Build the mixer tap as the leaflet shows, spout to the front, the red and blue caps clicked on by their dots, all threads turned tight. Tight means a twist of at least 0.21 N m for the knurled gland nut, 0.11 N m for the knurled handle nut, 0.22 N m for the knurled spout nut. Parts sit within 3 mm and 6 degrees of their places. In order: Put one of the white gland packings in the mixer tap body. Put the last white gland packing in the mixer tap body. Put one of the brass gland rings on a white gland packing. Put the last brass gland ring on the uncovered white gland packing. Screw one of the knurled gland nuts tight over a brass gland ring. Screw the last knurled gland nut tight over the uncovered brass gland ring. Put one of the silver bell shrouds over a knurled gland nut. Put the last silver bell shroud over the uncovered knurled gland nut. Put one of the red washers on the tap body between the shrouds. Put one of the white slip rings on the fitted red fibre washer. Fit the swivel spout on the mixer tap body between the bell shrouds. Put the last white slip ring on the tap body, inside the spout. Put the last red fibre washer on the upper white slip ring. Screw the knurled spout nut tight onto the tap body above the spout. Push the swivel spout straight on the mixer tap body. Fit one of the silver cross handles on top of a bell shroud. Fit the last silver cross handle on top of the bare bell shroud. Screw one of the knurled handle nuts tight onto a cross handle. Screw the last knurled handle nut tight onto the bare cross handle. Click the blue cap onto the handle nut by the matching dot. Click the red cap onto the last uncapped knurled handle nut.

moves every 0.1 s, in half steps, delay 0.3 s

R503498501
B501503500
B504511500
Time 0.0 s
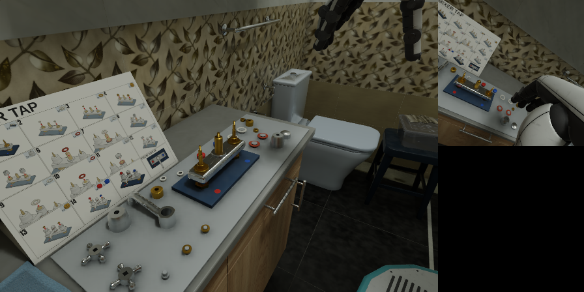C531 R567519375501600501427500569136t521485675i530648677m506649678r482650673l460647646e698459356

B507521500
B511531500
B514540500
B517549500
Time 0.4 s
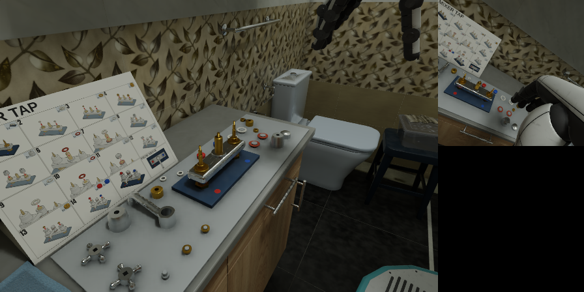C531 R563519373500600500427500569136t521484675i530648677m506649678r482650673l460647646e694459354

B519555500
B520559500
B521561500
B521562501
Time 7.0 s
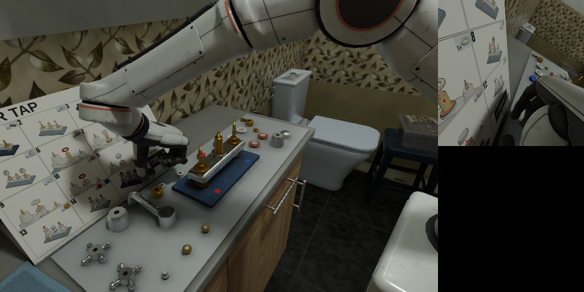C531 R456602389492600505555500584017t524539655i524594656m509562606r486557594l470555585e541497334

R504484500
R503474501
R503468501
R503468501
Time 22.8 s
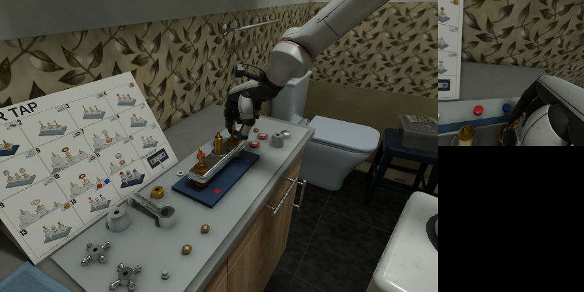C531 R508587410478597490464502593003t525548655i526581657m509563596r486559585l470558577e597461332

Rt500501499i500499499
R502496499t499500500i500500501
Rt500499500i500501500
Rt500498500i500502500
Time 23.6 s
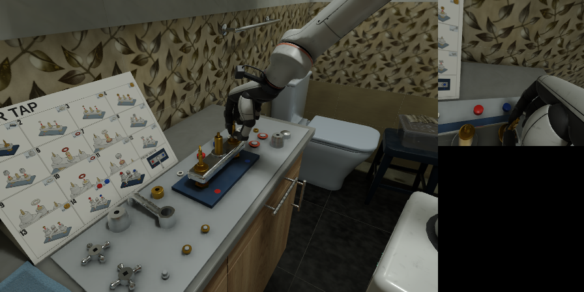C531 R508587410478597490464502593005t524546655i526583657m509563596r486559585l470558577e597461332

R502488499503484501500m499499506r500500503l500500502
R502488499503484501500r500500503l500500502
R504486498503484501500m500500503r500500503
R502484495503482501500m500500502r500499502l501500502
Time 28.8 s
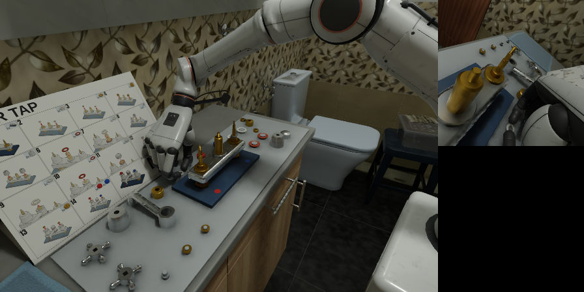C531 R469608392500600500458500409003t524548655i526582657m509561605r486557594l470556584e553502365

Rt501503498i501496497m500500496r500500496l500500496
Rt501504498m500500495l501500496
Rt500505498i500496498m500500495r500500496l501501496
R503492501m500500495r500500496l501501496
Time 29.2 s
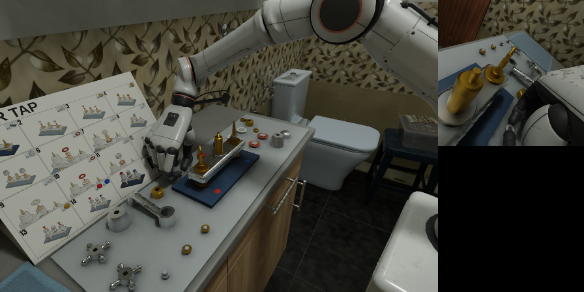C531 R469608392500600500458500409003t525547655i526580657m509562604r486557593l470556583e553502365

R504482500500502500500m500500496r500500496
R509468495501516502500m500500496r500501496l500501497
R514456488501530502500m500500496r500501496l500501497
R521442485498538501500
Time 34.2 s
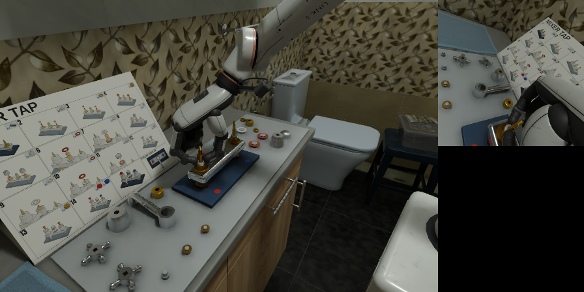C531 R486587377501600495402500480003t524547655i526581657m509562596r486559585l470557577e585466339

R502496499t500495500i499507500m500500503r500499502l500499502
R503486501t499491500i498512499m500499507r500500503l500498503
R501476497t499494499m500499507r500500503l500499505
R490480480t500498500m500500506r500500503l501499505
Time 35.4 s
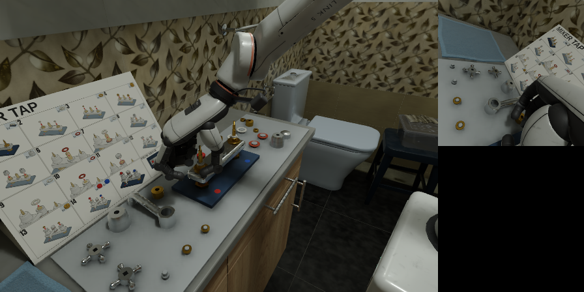C531 R483590358501600495402500481017t524539655i524594656m509561605r486558593l470555584e587464332

R519542450496518500500
R518542461496520502500
R518536473496520502500
R512526485496514500500
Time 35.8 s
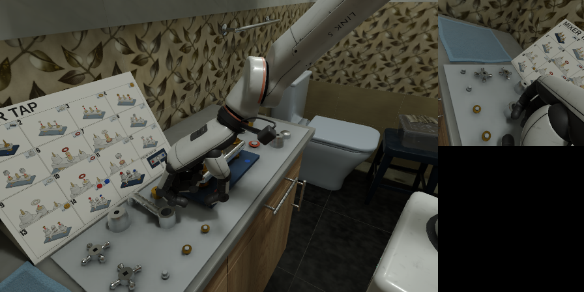C531 R486597347501600493400500492017t524539655i524594656m509561605r486557593l470555584e588463329

R507514492496510502500
R504506498498506501500
R503500501
hold
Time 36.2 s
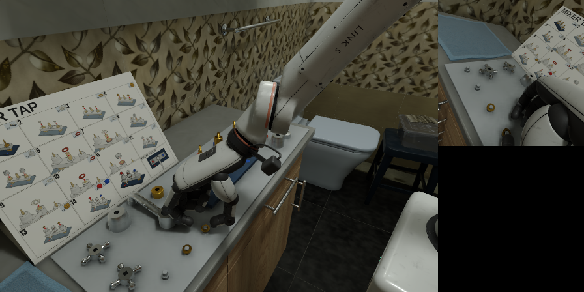C531 R489604342499599490400500506017t524539655i524594656m509561605r486557593l470555584e587463327

hold
R505502502t500502500i500497500
R510508502t500505500i500495500
R509508500
R504506500i500495500
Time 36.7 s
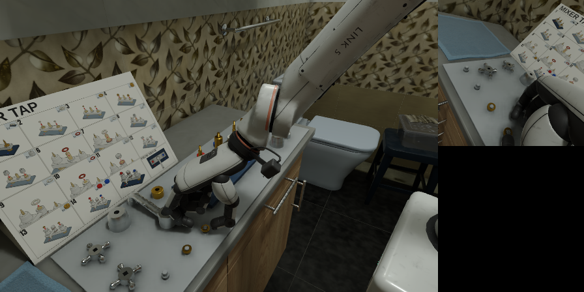C531 R489605342499599490400500507017t524539655i524594656m509561605r486557593l470555584e586463328

Rt500502500i500495500
Ri500495500
R503498501t500502500i500495500
Rt500503500i500495500
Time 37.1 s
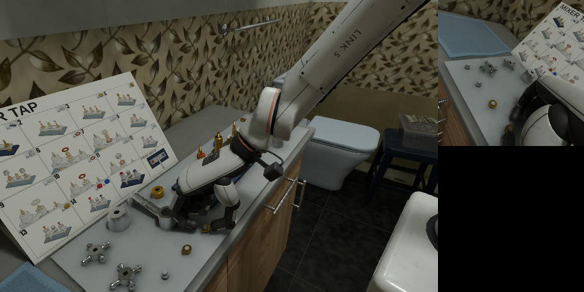C531 R490607342499599490400500507009t524544655i525589657m509561605r486557593l470555584e586463328

Rt500504500i500495500
Rt501504500i501495500
Rt500499499i500499499
Rt501501498i501497498m500501499r500500499l501500499
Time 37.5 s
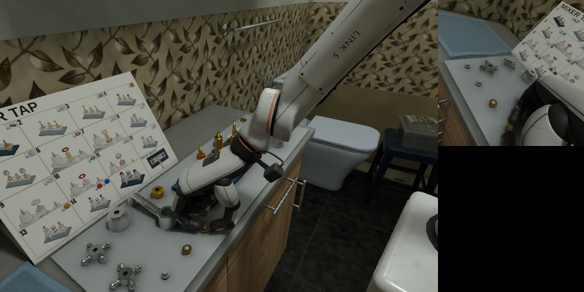C531 R490607342499599490400500507004t524547655i525583657m509561605r486557593l470555584e586463328

Rt500503498i500496498m500500496r500500496l501501496
Rt500503499i500497499m500500495
Rm500500495r500500496l501501496
R503494501m500500496r500501496l500501497
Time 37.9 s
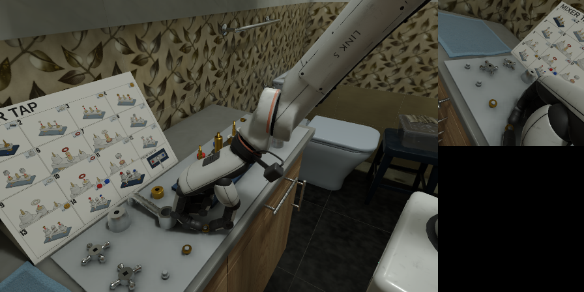C531 R490607342499599490400500507002t524548654i526581657m509561605r486557593l470555584e586463328

R503486501m500501497
R502478499t500502499
R502472499
R497462506500502500500
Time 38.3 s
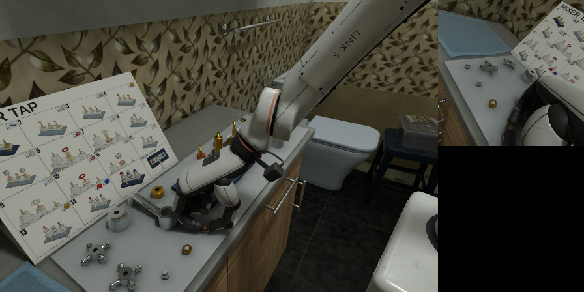C531 R490606342499599490400500507002t524548654i526581657m509562598r486558587l470557579e587463328

R491452514
R488442529500502500500
R488436542500504500500
R490436555499504498500
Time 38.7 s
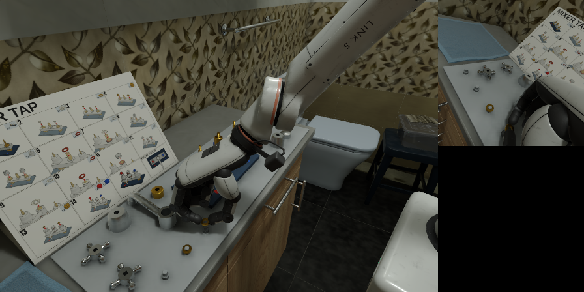C531 R490600342499599490400499507003t524548654i526581657m509563597r486558586l470557578e591462326

R494442562499504498500r499501499
R498448566t501504499i501496498m500500499l500500499
R501452567502504499500m500500498r500501498l500500498
R503458571t501505499m500500497r500501497l500501498
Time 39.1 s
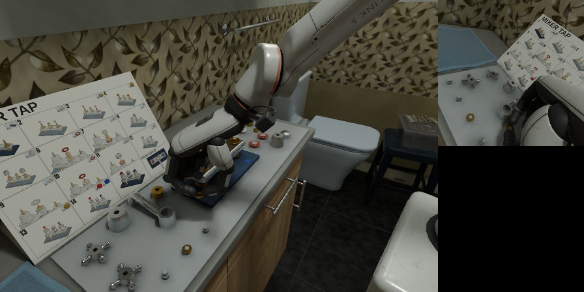C531 R487586353498599489401499510003t524548654i526581657m509563597r486558586l470557578e596460325

R503462571500504500500t500505498m500500497l501501498
R504470561t500504498r500501498
R504480547500502500500
R504494529502504499500
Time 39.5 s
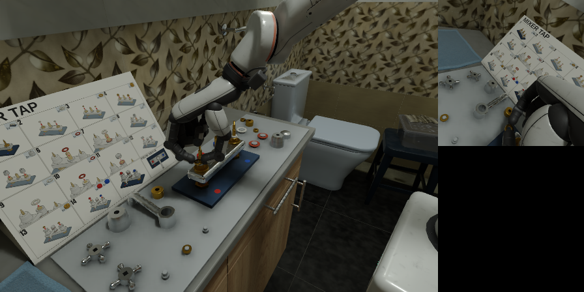C531 R486577366498599490401500513003t525548655i526581657m509563595r486559584l469557576e597460327

R504500516
R503502505t500503499i500497499m500500501r500500501l500499501
R503500501m500500502r500499502l500499502
Rm500500503
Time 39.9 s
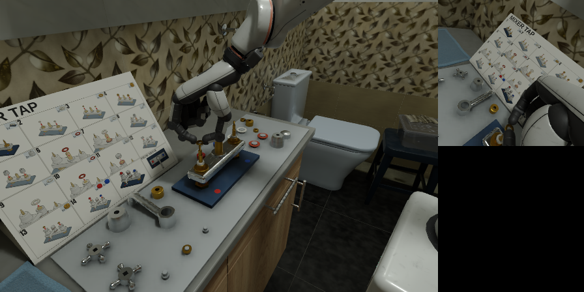C531 R486573377498599489401500515003t525548655i526581657m509563593r486560583l470558575e595461330

Rr500500502
hold
R500502500
R500506500
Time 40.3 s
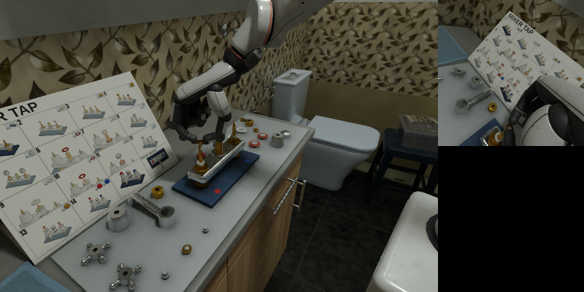C531 R487573377498599490401500515003t525548655i526581657m509563596r486559585l469557577e595461330

R500510500
R502512499
R502514499
R503514501
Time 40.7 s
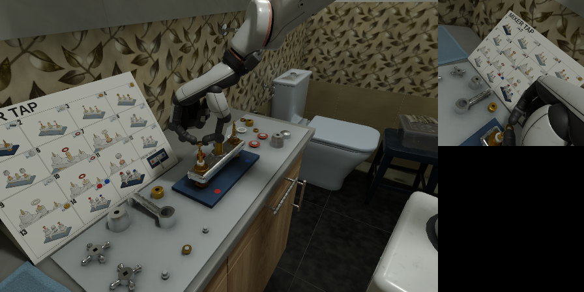C531 R486574377498599490401500515003t525548655i526581657m509563596r486559586l469557577e595461330

R501508502
R501502502
R500500500
R501500497
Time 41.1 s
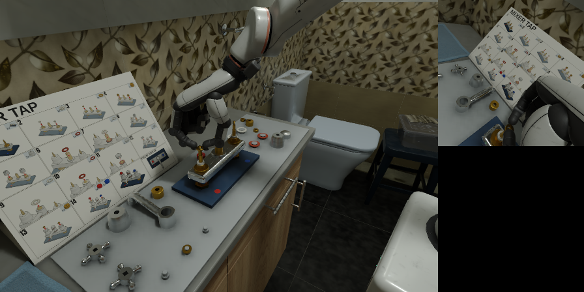C531 R486578377499599490401500515003t525548655i526581657m509563596r486559586l469557577e593462331

R503500496
R506500499
R505500502
R504502503
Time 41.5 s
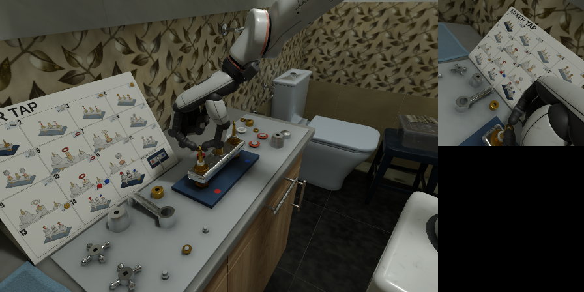C531 R486578377498599490401500515003t525548655i526581657m509563596r486559586l469557577e593462331

R503510501
R502516499
R502520499
R502520499
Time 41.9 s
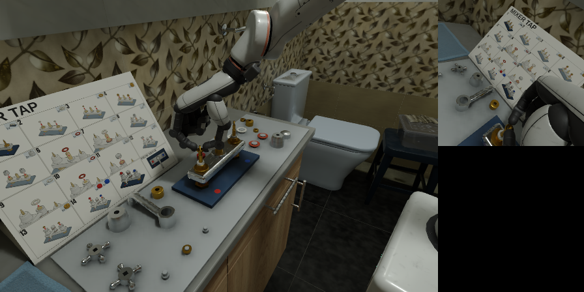C531 R486579377498599490401500515002t525548655i526581657m509563596r486559586l469557577e593462332

R502520499
R502518499
R502514499
R502508499
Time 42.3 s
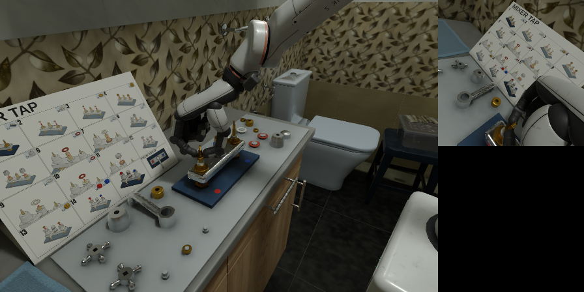C531 R486584377499599490401500515002t524548655i526581657m509563596r486559586l469557577e591463333

hold
R503500501
hold
hold
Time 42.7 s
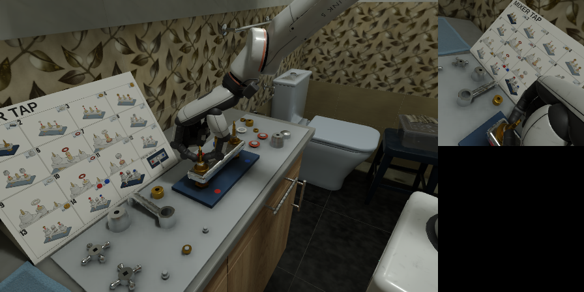C531 R486586377498599490401500515002t524548655i526581657m509563596r486559586l469557577e590463334

R502498499t500502499l501500501
R502496499t500501500i500499500l501500500
Rt500499500i500501500l500500499
Rt500498500i500502500l500500499
Rt500497500i500503500
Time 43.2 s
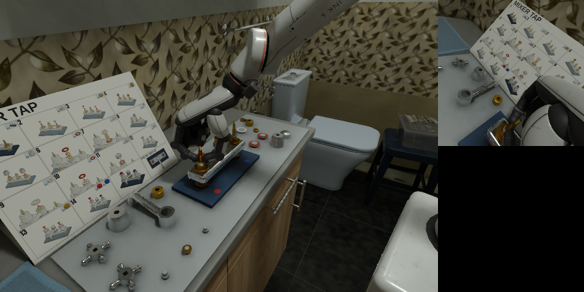C531 R486586377498599490401500515003t524548655i526581657m509563596r486559586l470557578e590463334

Rt500493500i499508500m500500503r500500503l500499502
R502488499t500491500i499511499m500498505l501499506
R501476497t500495499i499509499m500498506
R493468490t500498500m499500506r499500503l501499504
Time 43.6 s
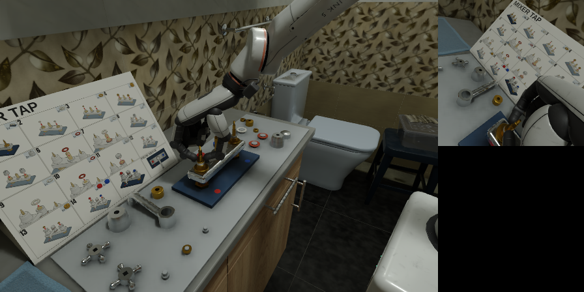C531 R486586377498599490401500515006t524546655i526584657m509563596r486559586l469557577e590463334

R481474481500502500500l500500502
R469494457500504500500r500500503l500500502
R464514435m500500501r500499502
R471526423500502500500
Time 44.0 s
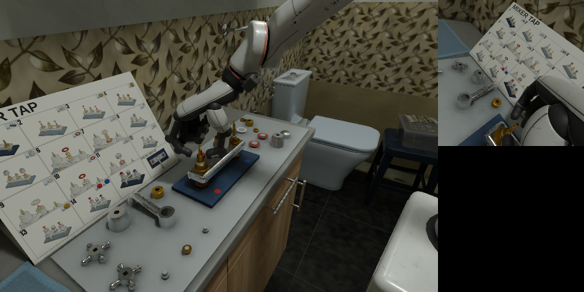C531 R485581376498599490401500516017t524539655i524594656m509561604r486559590l470556583e591462332

R481530420499504503500r500499501
R492530419499504503500r500499501
R500532417r500499501
R506532420500502500500
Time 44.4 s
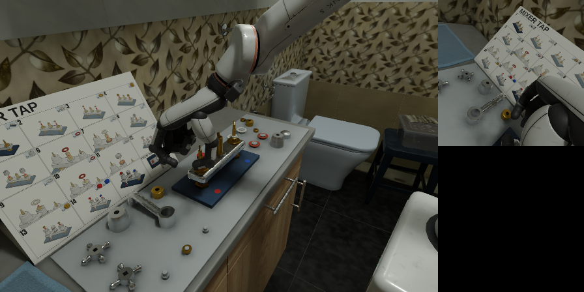C531 R478585362499599490402500518018t524539655i524594656m509562605r486558592l470556585e589462329

R512536424500504500500
R511532438
R511528452498502501500
R511524461
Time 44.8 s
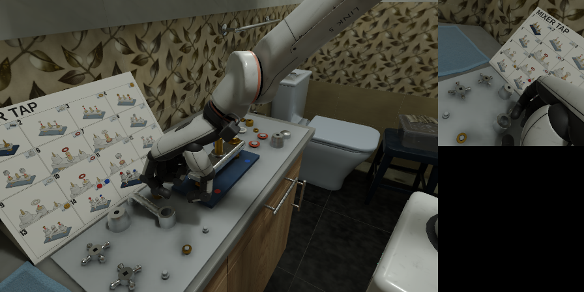C531 R478593344498600490402500520018t524539655i524594656m509561605r486557594l470556585e588462325

R509520470
R506514481499500503500
R504510491
R505508493499502503500
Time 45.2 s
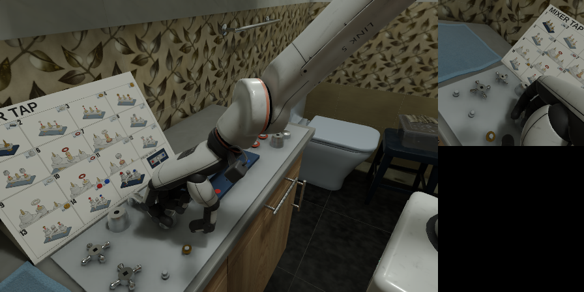C531 R480599334498600490402500522018t524539655i524594656m509561605r486557594l470556585e586463323

R504508491
R506510490
R504510491
R505510493501502502500
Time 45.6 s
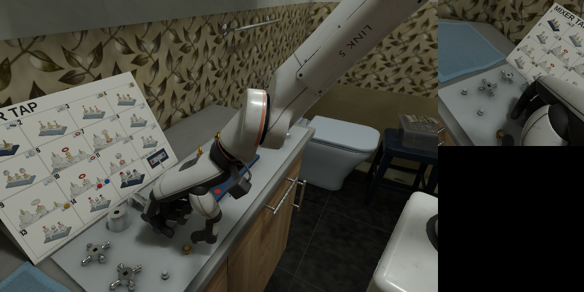C531 R480602331498599490403500523018t524539655i524594656m509561605r486557594l470556585e585463322

R504506495e496502497
hold
hold
hold
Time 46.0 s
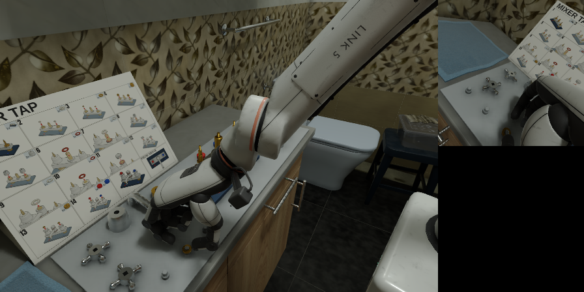C531 R481604329498599490403500524018t524539655i524594656m509561605r486557594l470556585e585464322

hold
hold
R504504500t500505500i500495500
R506508499
